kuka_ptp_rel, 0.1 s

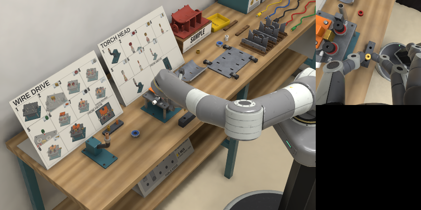R joints -32 74 -75 112 24 66 141, 405 -304 977, -43 -42 -80, -77 63 8, 11, tips 0 -19 175, 30 96 176, 0 15 178, -30 95 176. Torso joints 839. Base. Camera 878 988 2221, -20 -71 -68, -96 26 0

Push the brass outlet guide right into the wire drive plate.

PTP_REL {A1 4.75, A2 -3.47, A3 -0.74, A4 -0.09, A5 2.92, A6 2.31, A7 -7.20}
GRIP(0.1)
SET_thumb({thumb_x 0.0, thumb_y 2.0, thumb_z -1.0})
SET_middle({middle_x 0.0, middle_y -2.0, middle_z -1.0})
SET_torso({t1 1.1})
